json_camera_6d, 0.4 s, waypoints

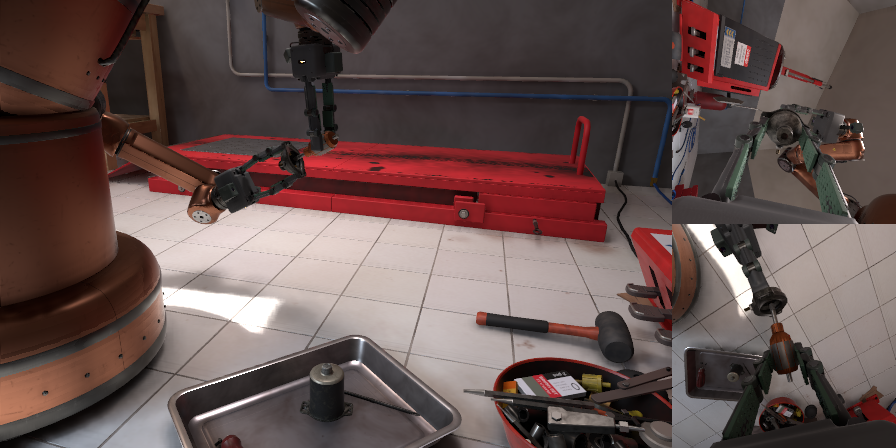R -26 -178 973, 8 94 34, 54 -33 78, 37. L -113 -132 1041, 80 -33 -50, -42 -90 -9, 54. Camera 535, 1 -95 -31
{"right": {"position": [-0.026, -0.178, 0.973], "rotation": [-0.839, -0.121, 0.530, 0.538, -0.326, 0.777], "gripper": 0.037}, "left": {"position": [-0.113, -0.132, 1.041], "rotation": [0.422, -0.280, 0.862, -0.422, -0.903, -0.087], "gripper": 0.054}}

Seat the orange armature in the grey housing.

{"right": {"position": [-0.036, -0.175, 0.979], "rotation": [-0.838, -0.122, 0.531, 0.539, -0.327, 0.776], "gripper": 0.028}, "left": {"position": [-0.113, -0.133, 1.041], "rotation": [0.422, -0.281, 0.862, -0.423, -0.902, -0.087], "gripper": 0.045}}
